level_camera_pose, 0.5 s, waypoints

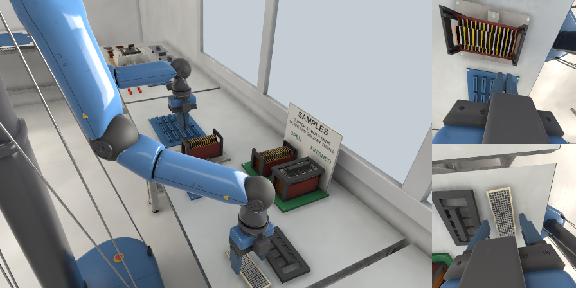R 93 639 457, 0 100 0, -86 0 -52, 66. L -116 559 993, 0 100 0, -91 0 -42, 9. Base. Camera 1478, 1 54 84, 100 -2 0
R523660364500600500414500448066 L471640498500600500409500458009 B500500500

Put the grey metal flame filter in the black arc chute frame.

R523661364500600500414500448066 L457638529500600500409500458009
